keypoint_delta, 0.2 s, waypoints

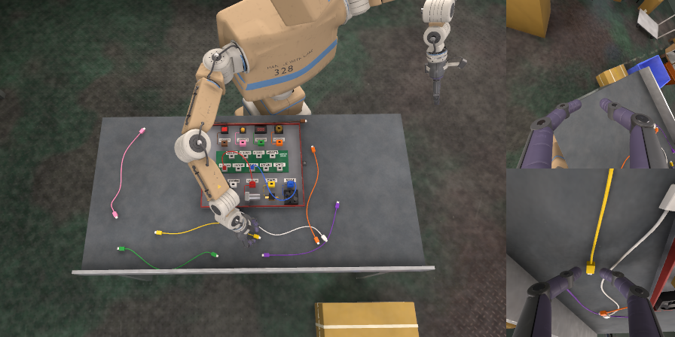R -1 1411 239, 37 93 -10, 28 0 96, 26, tips 0 -22 146, 0 21 147. L 645 1156 682, 28 80 -52, -37 -41 -83, 27, tips 0 22 146, 0 -22 146. Base. Camera 1437, 0 94 34, 100 0 0

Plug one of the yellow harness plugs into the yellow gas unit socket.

R499510501506499517496499482t500509501i500490500 L499499500502503505499499497t500500500i500500500 B500500500
